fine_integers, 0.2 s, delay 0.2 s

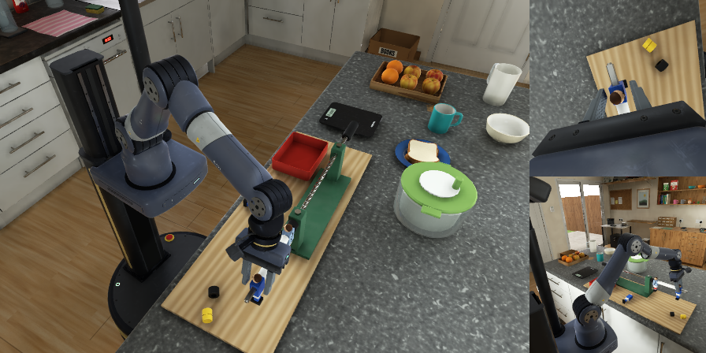R 621 -174 141, 4 -26 -96, -99 -13 0, 44. Base. Camera 894 -537 899, -42 60 -69, 82 58 1
62095,-17365,14057,22177,-19512,3017,4412,0,0,0

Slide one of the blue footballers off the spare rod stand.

62049,-17417,13933,22178,-19512,3025,412,8,-1,0
